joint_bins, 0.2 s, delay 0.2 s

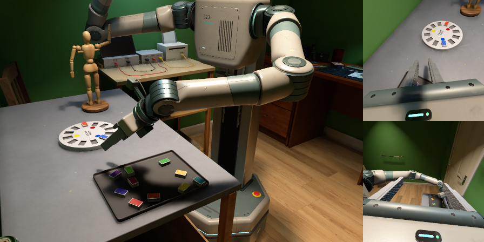R joints 69 49 -11 137 -72 67 25, 410 -117 530, 28 93 -22, 95 -31 -10, 128. L joints 74 32 -82 75 -71 49 -47, 756 50 82, 17 -71 -68, -97 -24 0, 30. Torso joints 695. Base. Camera 1177 674 495, -70 -58 -42, -64 77 1

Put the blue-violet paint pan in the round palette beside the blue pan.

128 128 128 128 128 128 128 255 124 128 138 104 138 139 105 59 128 128 128 128
